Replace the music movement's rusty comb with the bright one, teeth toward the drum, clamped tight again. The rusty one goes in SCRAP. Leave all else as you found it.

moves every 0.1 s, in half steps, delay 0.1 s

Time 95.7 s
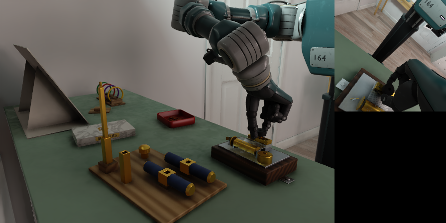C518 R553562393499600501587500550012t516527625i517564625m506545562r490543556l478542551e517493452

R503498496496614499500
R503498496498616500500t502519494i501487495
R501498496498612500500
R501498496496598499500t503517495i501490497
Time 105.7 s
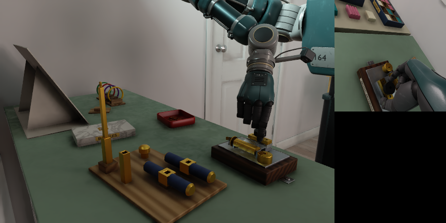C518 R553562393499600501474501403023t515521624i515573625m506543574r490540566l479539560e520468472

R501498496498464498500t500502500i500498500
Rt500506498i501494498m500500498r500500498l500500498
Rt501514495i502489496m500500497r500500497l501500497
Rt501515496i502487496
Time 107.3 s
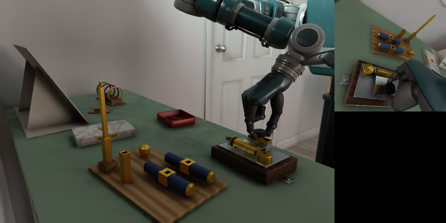C518 R553562392501600499401500487010t515530624i517566625m506544564r490541557l478541552e521481445

R506500503502614498500t504520493i502478492r499501499e529498444
R508498501500616498500e514518466
R508500501500616498500e501542482
R509500506502616498500t513522493i500477492r500501499
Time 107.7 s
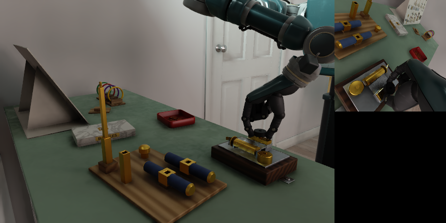C518 R552562391500600499421500562010t509530623i519566625m506545563r490542556l478542551e526483434

R513498508503616496500t521522493
R519498507501618494500t517520495
R523498510499618494500
R520500503499618496500
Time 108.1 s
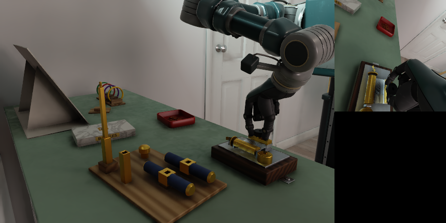C518 R551562391499600500488500599007t512531623i519563625m506545563r490543556l478542551e524490434

R516502499499618496500t496523492
R515502496499618496500
R513500494499616496500e471510576
R513500492499616496500t495523492e474504585
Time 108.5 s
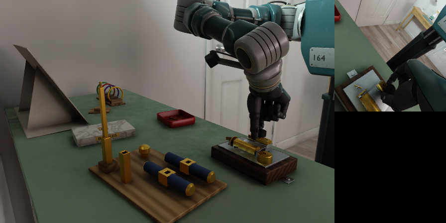C518 R552562393499600500564501577009t517529624i517563624m506545563r490543556l478542551e519494445

R512500490496616497500e479496590
R510500491496616497500e482498598
R506500491496616499500e487494601
R504500488496616499500e494482596
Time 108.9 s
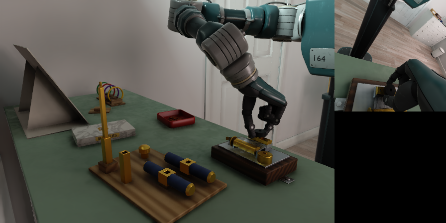C518 R553562394499600501600501508010t509528624i517562624m506545563r490543556l478542551e515493463

R502500488496614499500e504464586
R498498488496600499500t508525492i501484494e507456566
R496498487496580499500t509519495i501488496e512450540
R495498491496556499500t504506500i500495499e510456524
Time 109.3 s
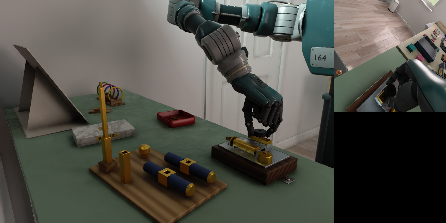C518 R554562393500600502578501437009t502529623i518561624m506545563r490543556l478542551e515486478

R495498493496538501500t503499501i499500500e508468515
Rt503498501i499501500
Rt502498500i500501500
Rt501498500i501501500
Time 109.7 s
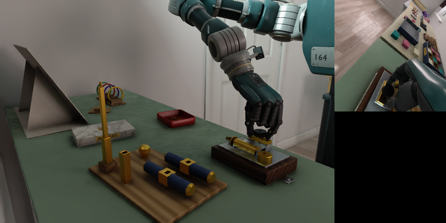C518 R554562392501600500557500418012t503527624i517563625m506545563r490543556l478542551e516480481

R502500502t502493500i500506500m500500502r500499501l500499501
R502500500500502500500t506491500i498513500m500499506r500499502l500499504
Rt508493500i497516500r500498506l500499503
Rt508496501i497515500m500500506r500499504l501498506
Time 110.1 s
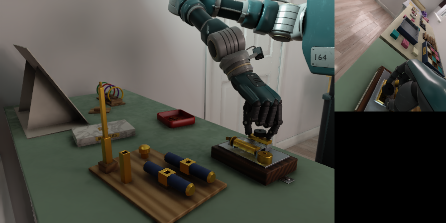C518 R553562392501600500557500418020t505521624i518568625m506544565r490542557l478541552e516479481

Rt506500501i498506501m500500506r500497504l501500503
R504484501t504495501i500504501r500498503l500501503
R504458501t502490500i500506500r500499503l500500502
R508430503t501486500i500510500
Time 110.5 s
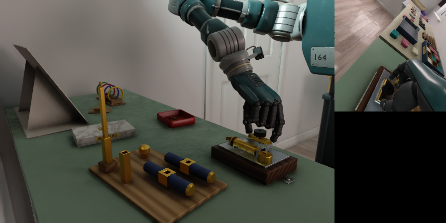C518 R553561392501600500556500417031t514517625i515582626m506544573r490539562l478540557e516479482

R515414507i500507500m500500501
R522404512r500501502l501500501
R530396517l501500501
R530406517
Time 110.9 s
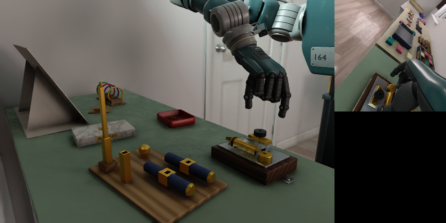C518 R555545394500600500556500417048t515504625i515591626m506544574r490539564l478539559e519472487

R524428512
R515458507
R506482501
R502496500
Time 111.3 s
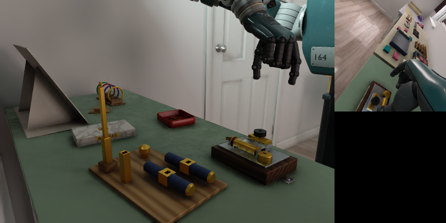C518 R559530396500600500556500417049t515503625i515591626m506544574r490540566l479539560e522466492

hold
hold
R504500499
hold
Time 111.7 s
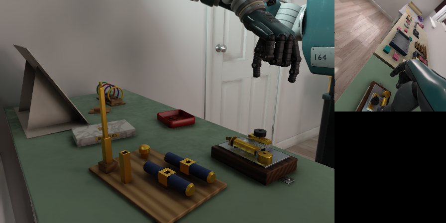C518 R559530397500600500556500417049t515503625i515591626m506544574r490540566l479539560e522466492

hold
hold
hold
hold
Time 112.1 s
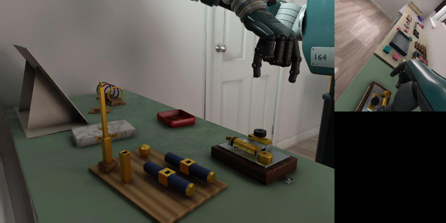C518 R559530396500600500556500417049t515503625i515591626m506544574r490540566l479539560e522466492

hold
hold
hold
hold
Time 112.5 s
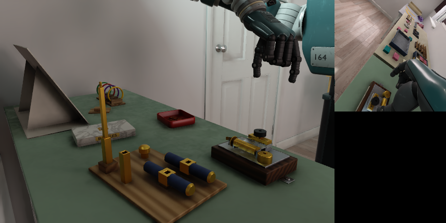C518 R559530396500600500556500417049t515503625i515591626m506544574r490540566l479539560e522466492

done
